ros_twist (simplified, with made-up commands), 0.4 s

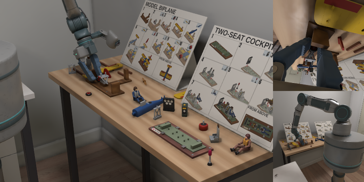R 586 0 25, -1 -46 -89, 98 -18 9, 22. Base. Camera -646 -1339 726, 68 62 -39, 66 -75 -4

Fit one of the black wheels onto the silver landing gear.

twist: {linear: {x: -0.004, y: -0.017, z: 0.000}, angular: {x: 0.02, y: -0.01, z: 0.02}}
gripper: {position: 0.018}
cmd_vel: {linear: {x: 0.000, y: 0.000}, angular: {z: 0.000}}
